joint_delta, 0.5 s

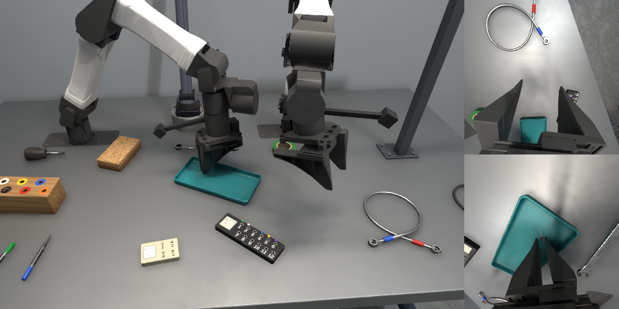R joints 69 30 90 54 96 -37, 236 42 18, 13 5 -99, -95 -27 -14, 14. L joints 14 4 102 67 103 -115, 408 292 132, 18 19 -97, 78 -63 2, 68. Camera 868 60 548, -79 6 -61, 8 100 0

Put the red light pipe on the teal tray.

R500474466542499500499
